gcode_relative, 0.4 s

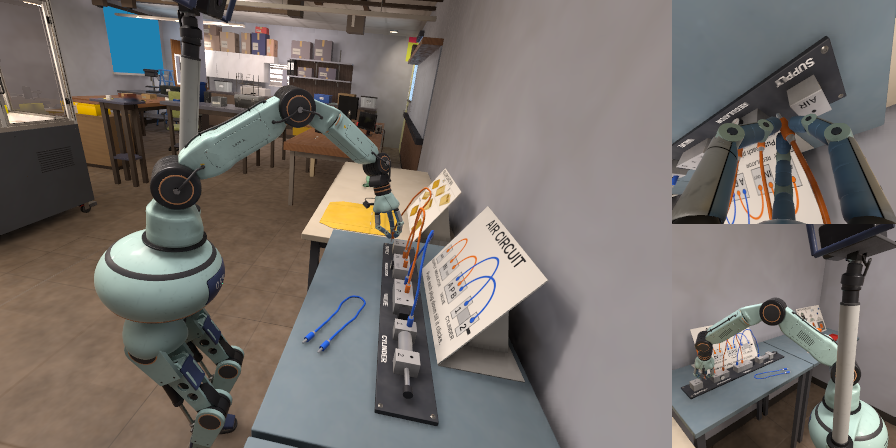R 633 186 96, 34 -19 -92, 92 27 28, 10, tips 0 -12 146, 13 7 145, -11 6 146. Base. Camera 351 -835 572, 7 91 -41, 99 -3 10

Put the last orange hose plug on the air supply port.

G91 G1 X37.1 Y18.7 Z4.9 A11.6 B-7.6 C-8.2 S0.0
M100 (thumb) 0.0 4.0 -1.6
M100 (index) -4.2 -1.8 -1.3
M100 (middle) 4.2 -1.9 -2.1
